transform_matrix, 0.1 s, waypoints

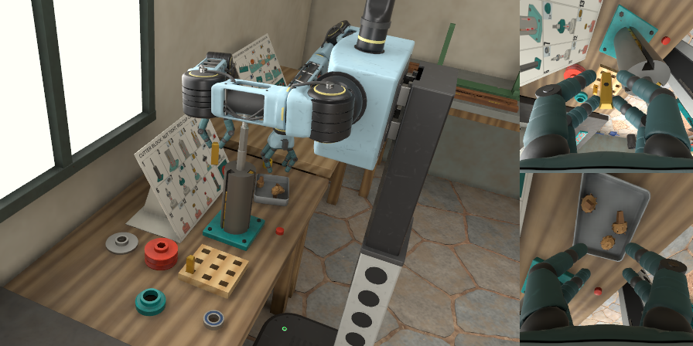R 295 -247 130, 0 0 -100, -81 -59 0, 44, tips 19 -30 131, 19 30 131, -19 30 131, -19 -30 131. L 423 -16 290, -12 20 -97, -91 -42 2, 23, tips 19 20 131, 19 -20 131, -19 -14 130, -19 15 130. Base. Camera -80 1073 954, 26 -80 -53, -92 -37 11
right matrix: 0.586 -0.810 -0.004 0.295 -0.810 -0.586 -0.001 -0.247 -0.002 0.004 -1.000 0.130; gripper: 0.044; thumb: 0.019 -0.030 0.131; index: 0.019 0.030 0.131; middle: -0.019 0.030 0.131; ring: -0.019 -0.030 0.131
left matrix: 0.406 -0.907 -0.116 0.423 -0.885 -0.421 0.200 -0.016 -0.230 0.021 -0.973 0.290; gripper: 0.023; thumb: 0.019 0.020 0.131; index: 0.019 -0.020 0.131; middle: -0.019 -0.014 0.130; ring: -0.019 0.015 0.130
base: 0.000 0.000 0.000

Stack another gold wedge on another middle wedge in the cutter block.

right matrix: 0.586 -0.810 -0.003 0.295 -0.810 -0.586 -0.001 -0.247 -0.001 0.003 -1.000 0.130; gripper: 0.045
left matrix: 0.479 -0.871 -0.106 0.379 -0.851 -0.491 0.185 -0.066 -0.213 0.001 -0.977 0.319; middle: -0.019 0.001 0.123; ring: -0.019 0.000 0.124
